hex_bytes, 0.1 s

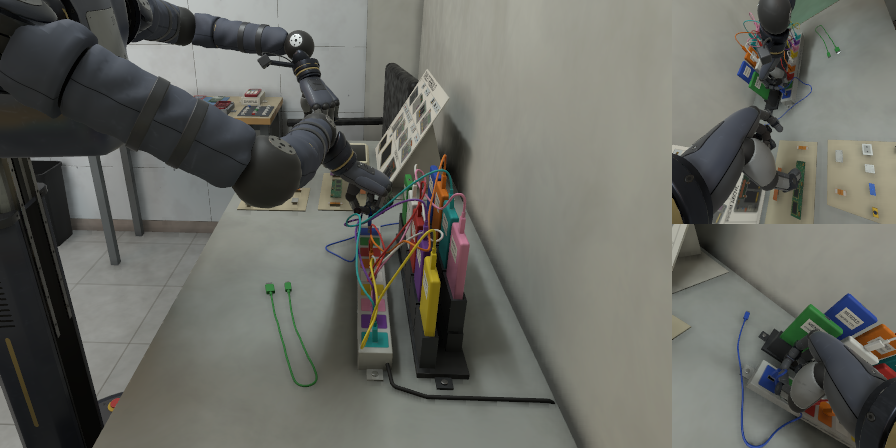R 78 454 974, 4 100 9, 100 -4 2, 0, tips 17 37 107, 19 52 109, 7 46 62, -10 43 56, -22 42 51. L -48 351 1206, -1 100 0, -51 0 86, 44, tips 15 -6 121, 15 -87 121, 6 -43 74, -10 -40 66, -21 -39 59. Base. Camera 1265, 0 44 90, 100 -1 0

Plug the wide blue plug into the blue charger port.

7FB7FB81D7F3804801FFF8008008008008008008008008008008008008008008008008008008008008008A4800800800800800800800800800800800800800800800800800800
